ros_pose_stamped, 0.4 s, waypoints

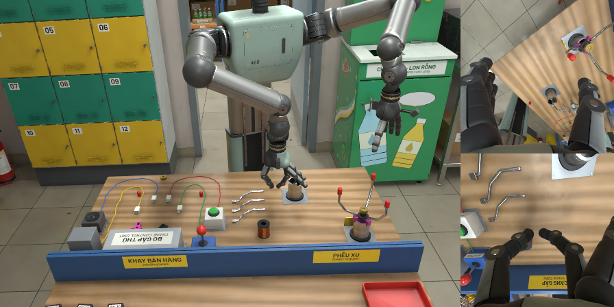R 454 -102 147, 0 -4 -100, 32 95 -4, 7, tips 0 -15 146, 23 103 129, 0 10 146, -23 103 129. L 543 262 303, 0 0 -100, 56 -83 0, 126, tips 0 76 145, 23 -74 147, 0 -74 147, -23 -74 147. Base. Camera 1566 -572 996, -83 23 -51, 30 95 -5
right_pose: {position: {x: 0.4542, y: -0.1017, z: 0.1474}, orientation: {x: 0.162, y: 0.987, z: -0.018, w: 0.003}}
right_gripper: {position: 0.0070}
right_thumb: {thumb_x: 0.0000, thumb_y: -0.0146, thumb_z: 0.1455}
right_index: {index_x: 0.0230, index_y: 0.1027, index_z: 0.1291}
right_middle: {middle_x: 0.0000, middle_y: 0.0100, middle_z: 0.1465}
right_ring: {ring_x: -0.0230, ring_y: 0.1027, ring_z: 0.1291}
left_pose: {position: {x: 0.5433, y: 0.2617, z: 0.3033}, orientation: {x: -0.957, y: -0.290, z: 0.002, w: 0.001}}
left_gripper: {position: 0.1261}
left_thumb: {thumb_x: 0.0000, thumb_y: 0.0757, thumb_z: 0.1449}
left_index: {index_x: 0.0230, index_y: -0.0740, index_z: 0.1466}
left_middle: {middle_x: 0.0000, middle_y: -0.0740, middle_z: 0.1466}
left_ring: {ring_x: -0.0230, ring_y: -0.0740, ring_z: 0.1466}
base: {forward: 0.0000, left: 0.0000, turn_left: 0.000}

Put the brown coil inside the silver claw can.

right_pose: {position: {x: 0.4575, y: -0.1048, z: 0.1534}, orientation: {x: 0.163, y: 0.987, z: -0.018, w: 0.002}}
right_gripper: {position: 0.0156}
right_thumb: {thumb_x: 0.0000, thumb_y: -0.0190, thumb_z: 0.1452}
right_index: {index_x: 0.0230, index_y: 0.1031, index_z: 0.1286}
right_middle: {middle_x: 0.0000, middle_y: 0.0169, middle_z: 0.1465}
right_ring: {ring_x: -0.0230, ring_y: 0.1031, ring_z: 0.1286}
left_pose: {position: {x: 0.5432, y: 0.2609, z: 0.3036}, orientation: {x: -0.957, y: -0.290, z: 0.002, w: 0.001}}
base: {forward: 0.0007, left: 0.0005, turn_left: 0.000}
